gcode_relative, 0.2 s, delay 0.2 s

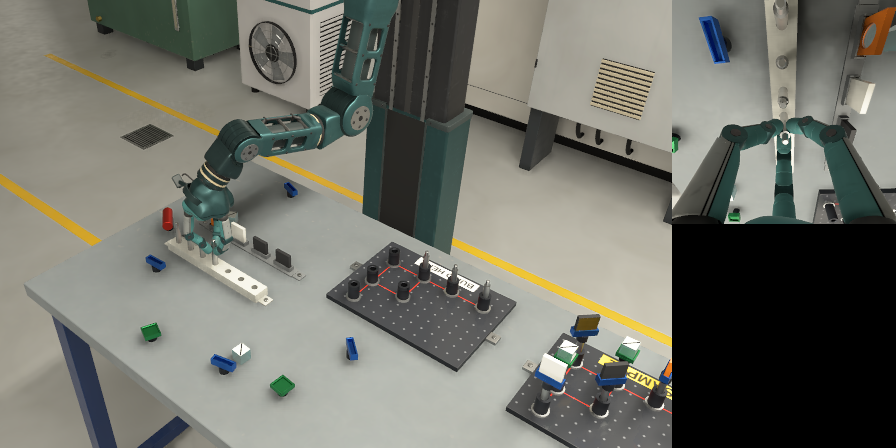R 467 -93 916, 0 0 -100, -86 51 0, 5, tips 0 -10 152, 10 6 152, -10 6 152. Base. Camera 1156 784 1768, -63 -51 -59, -64 77 2

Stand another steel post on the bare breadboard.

G91 G1 X-9.6 Y18.0 Z14.7 A0.0 B0.0 C0.0 S19.8
